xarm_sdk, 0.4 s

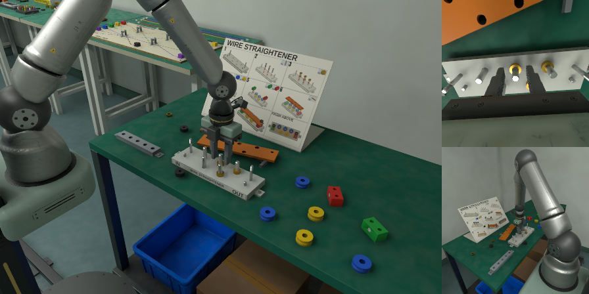R 426 -271 47, 0 0 -100, 2 -100 0, 38. Base. Camera -240 -802 627, 66 53 -54, 63 -78 1
arm.set_servo_cartesian([425.7, -271.1, 47.2, -179.9, 0.1, 0.9])
arm.set_gripper_position(292)
base.move(0.0, 0.0, 0.0)

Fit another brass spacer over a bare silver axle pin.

arm.set_servo_cartesian([448.4, -240.0, 87.1, -179.9, 0.1, 0.9])
base.move(0.0, 0.2, 0.0)
